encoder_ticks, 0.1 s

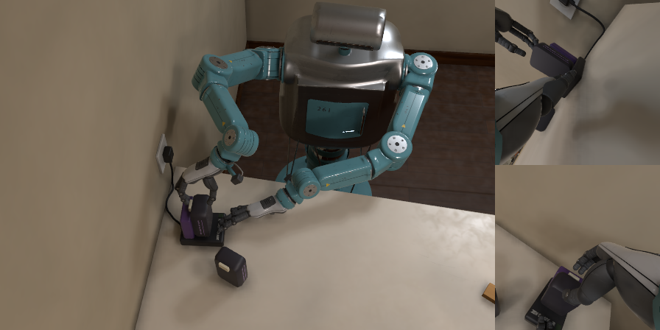R joints 139 30 -120 66 80 -100 115, 639 -365 1125, 24 -5 -97, 5 -100 6, 45, tips 15 16 124, 21 76 125, 4 77 125. L joints 92 -11 -84 56 61 -31 5, 609 -234 930, 36 -27 -89, -33 86 -39, 30, tips 56 -104 75, 27 -145 95, 4 -153 102. Torso joints 217. Camera 1391 -99 2321, -59 -10 -80, -12 99 -3
3628,2384,680,2801,2961,906,3358,45,15,16,124,21,76,125,4,77,125,3098,1928,1091,2688,2746,1693,2100,30,56,-104,75,27,-145,95,4,-153,102,217

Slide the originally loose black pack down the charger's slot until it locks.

3610,2356,687,2723,2982,891,3295,35,15,27,123,21,68,124,4,74,124,3103,1899,1072,2640,2789,1652,2048,15,56,-104,75,33,-113,119,6,-148,107,216
